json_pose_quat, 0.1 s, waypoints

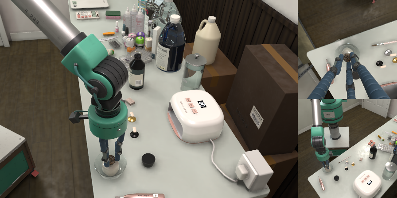R 927 73 68, 0 0 -100, -91 41 0, 27. Camera 1222 -340 746, -31 69 -66, 89 46 6
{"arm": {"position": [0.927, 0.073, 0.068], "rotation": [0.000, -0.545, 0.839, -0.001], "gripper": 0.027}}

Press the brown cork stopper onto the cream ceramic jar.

{"arm": {"position": [0.923, 0.072, 0.052], "rotation": [-0.001, -0.545, 0.839, 0.002], "gripper": 0.010}}
